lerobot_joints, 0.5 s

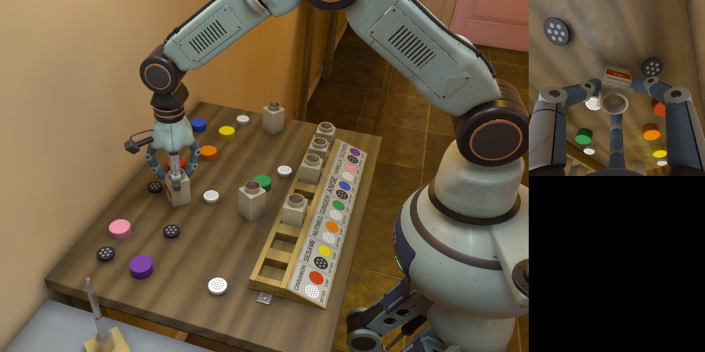R joints 8 40 85 2 49 66, 556 -76 916, 0 0 -100, 26 -97 0, 44, tips 0 -30 146, 26 15 146, -26 14 146. Torso joints 289. Base. Camera 351 750 1570, 1 -79 -61, -100 -5 4
{"j1.pos": 7.7, "j2.pos": 39.6, "j3.pos": 84.6, "j4.pos": 1.5, "j5.pos": 49.1, "j6.pos": 66.3, "grip.pos": 31, "thumb_x.pos": 0.0, "thumb_y.pos": -29.8, "thumb_z.pos": 146.2, "index_x.pos": 25.9, "index_y.pos": 15.2, "index_z.pos": 146.3, "middle_x.pos": -26.0, "middle_y.pos": 14.3, "middle_z.pos": 146.0, "t1.pos": 288.7, "forward.pos": 0.0, "left.pos": 0.0, "turn_left.pos": 0.0}

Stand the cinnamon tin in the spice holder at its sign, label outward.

{"j1.pos": 6.0, "j2.pos": 35.4, "j3.pos": 89.9, "j4.pos": 1.2, "j5.pos": 47.9, "j6.pos": 56.0, "grip.pos": 21, "thumb_x.pos": 0.0, "thumb_y.pos": -13.5, "thumb_z.pos": 139.8, "index_x.pos": 3.9, "index_y.pos": 2.4, "index_z.pos": 135.5, "middle_x.pos": -4.1, "middle_y.pos": 3.3, "middle_z.pos": 136.1, "t1.pos": 288.7, "forward.pos": -0.2, "left.pos": 0.0, "turn_left.pos": 0.0}
